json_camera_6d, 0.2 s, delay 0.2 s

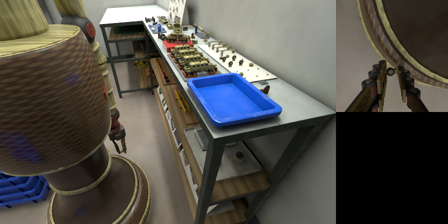R -293 238 1030, 2 81 59, -87 31 -39, 20. Base. Camera 1052, -4 -78 -62
{"arm": {"position": [-0.293, 0.238, 1.030], "rotation": [0.492, 0.507, -0.708, -0.871, 0.306, -0.385], "gripper": 0.020}, "base": [0.000, 0.000, 0.000]}

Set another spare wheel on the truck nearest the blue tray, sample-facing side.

{"arm": {"position": [-0.293, 0.236, 1.030], "rotation": [0.492, 0.506, -0.708, -0.870, 0.306, -0.386], "gripper": 0.016}, "base": [0.000, 0.000, 0.000]}
